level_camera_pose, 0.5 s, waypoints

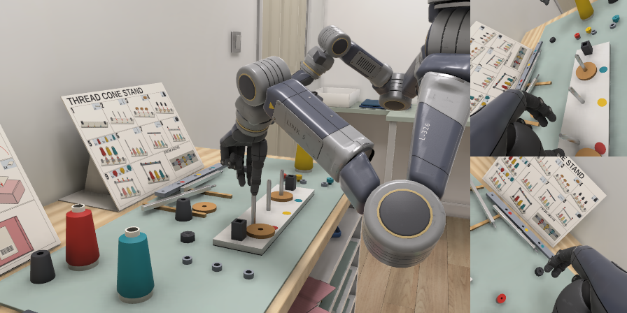R 140 203 1186, 0 100 0, -97 0 25, 63, tips 15 8 124, 24 86 125, 7 86 125, -10 40 66, -22 39 60. L 30 266 823, -1 100 0, 25 0 -97, 40, tips 15 -20 125, 24 -74 127, 7 -75 125, -10 -40 66, -21 -39 59. Base. Camera 372, 0 25 97, 100 0 0
R535551546500600500403500525063t500500500i500500500m500500500r500500500l500500500 L508566456499600500525500403040t500500500i500500500m500500500r500500500l500500500 B500500500

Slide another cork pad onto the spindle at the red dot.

R535551546500600500403500525064r500500499l501500499 L501570450499600500563501422061t500511500i499490498m500490500r500500501
